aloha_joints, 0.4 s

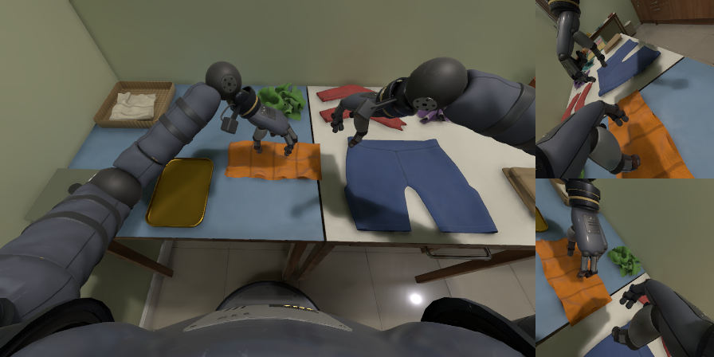R joints 79 62 -77 123 64 -66 40, 500 -191 123, 0 0 -100, 91 42 0, 40, tips 15 19 124, 23 74 125, 6 74 125, -10 40 66, -21 39 59. L joints 53 16 -48 89 74 -84 -37, 512 -16 52, 0 0 -100, 2 100 0, 60, tips 15 -9 125, 24 -84 125, 6 -84 125, -10 -40 66, -22 -39 60. Torso joints 617. Base. Head 0 57. Camera 120 0 515, 54 0 -84, 0 -100 0
[0.925, 0.288, -0.842, 1.559, 1.288, -1.463, -0.638, 0.62, 0.015, -0.009, 0.125, 0.024, -0.084, 0.125, 0.006, -0.084, 0.125, -0.010, -0.040, 0.066, -0.022, -0.039, 0.060, 1.378, 1.076, -1.342, 2.147, 1.125, -1.155, 0.694, 0.42, 0.015, 0.019, 0.124, 0.023, 0.074, 0.125, 0.006, 0.074, 0.125, -0.010, 0.040, 0.066, -0.021, 0.039, 0.059, 0.617, 0.000, 0.000, 0.000, -0.001, 1.000]

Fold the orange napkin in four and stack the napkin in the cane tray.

[0.886, 0.280, -0.863, 1.526, 1.268, -1.422, -0.691, 0.62, 0.015, -0.009, 0.125, 0.024, -0.084, 0.125, 0.007, -0.084, 0.125, -0.010, -0.041, 0.066, -0.021, -0.039, 0.059, 1.378, 1.076, -1.342, 2.147, 1.124, -1.155, 0.694, 0.42, 0.015, 0.019, 0.124, 0.023, 0.075, 0.125, 0.006, 0.074, 0.125, -0.010, 0.040, 0.066, -0.021, 0.039, 0.060, 0.617, 0.000, 0.000, 0.000, -0.001, 0.999]
